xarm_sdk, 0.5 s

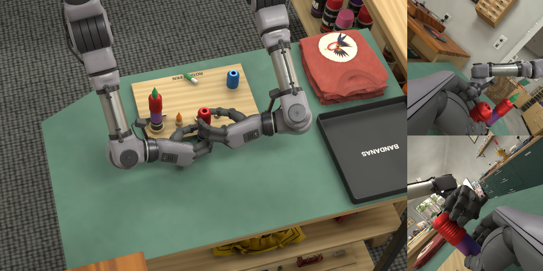R 244 51 859, -59 77 -23, 79 61 1, 22, tips 14 27 124, 22 65 125, 5 65 125, -12 43 55, -28 40 51. L 248 62 923, -73 -64 -24, -66 75 0, 28, tips 14 -26 124, 23 -70 125, 5 -68 124, -11 -41 60, -27 -38 55. Base. Camera 1181 -223 2321, -53 16 -83, 25 97 3
right.set_servo_cartesian([243.5, 50.6, 859.2, 177.6, -76.8, 129.7])
right.set_gripper_position(199)
right.move_thumb(14.5, 27.4, 123.7)
right.move_index(22.1, 65.3, 124.6)
right.move_middle(5.0, 64.6, 124.6)
right.move_ring(-11.8, 42.9, 55.3)
right.move_little(-27.8, 40.3, 50.7)
left.set_servo_cartesian([247.8, 62.0, 923.2, 179.6, -76.1, -138.5])
left.set_gripper_position(245)
left.move_thumb(14.1, -26.1, 124.1)
left.move_index(22.5, -69.9, 125.3)
left.move_middle(5.0, -67.8, 124.3)
left.move_ring(-11.5, -40.8, 60.5)
left.move_little(-27.2, -37.8, 55.4)
base.move(0.0, 0.0, 0.0)

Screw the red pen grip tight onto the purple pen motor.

right.set_servo_cartesian([241.9, 51.4, 857.6, 180.1, -76.8, 127.3])
right.set_gripper_position(67)
right.move_thumb(22.6, 73.7, 98.8)
right.move_index(20.2, 41.8, 114.8)
right.move_middle(5.0, 44.3, 115.4)
right.move_ring(-11.6, 42.1, 55.8)
right.move_little(-27.6, 40.4, 50.8)
left.set_servo_cartesian([238.9, 65.6, 921.1, 180.6, -76.3, -89.4])
left.set_gripper_position(380)
left.move_thumb(15.4, -18.3, 124.2)
left.move_index(23.6, -76.5, 125.3)
left.move_middle(5.0, -76.9, 125.3)
left.move_ring(-11.5, -39.8, 65.1)
left.move_little(-27.2, -37.8, 58.5)
base.move(0.0, 0.1, 0.0)
